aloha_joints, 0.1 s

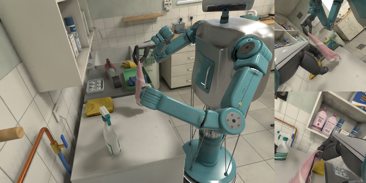R joints 60 14 -47 128 10 -103 67, 491 -29 1203, 44 30 -85, 90 -10 43, 0, tips 13 41 124, 21 47 125, 5 49 126. L joints 48 37 -25 88 105 -84 -57, 483 169 1088, 3 -43 -90, -4 90 -43, 43, tips 16 -18 124, 21 -76 125, 4 -76 125. Torso joints 377. Base. Camera 562 820 1555, -5 -84 -53, -99 12 -10
[0.843, 0.654, -0.428, 1.536, 1.826, -1.458, -1.000, 0.44, 0.016, -0.018, 0.124, 0.021, -0.076, 0.125, 0.004, -0.076, 0.125, 1.053, 0.251, -0.813, 2.234, 0.181, -1.802, 1.165, 0.00, 0.013, 0.041, 0.124, 0.021, 0.047, 0.125, 0.005, 0.049, 0.126, 0.377, 0.000, 0.000, 0.000]

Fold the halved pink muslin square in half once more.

[0.843, 0.654, -0.428, 1.536, 1.826, -1.458, -1.000, 0.44, 0.015, -0.018, 0.124, 0.021, -0.076, 0.125, 0.004, -0.076, 0.125, 1.053, 0.251, -0.814, 2.234, 0.181, -1.802, 1.164, 0.00, 0.019, 0.072, 0.108, 0.018, 0.026, 0.113, 0.005, 0.036, 0.119, 0.377, 0.000, 0.000, 0.000]
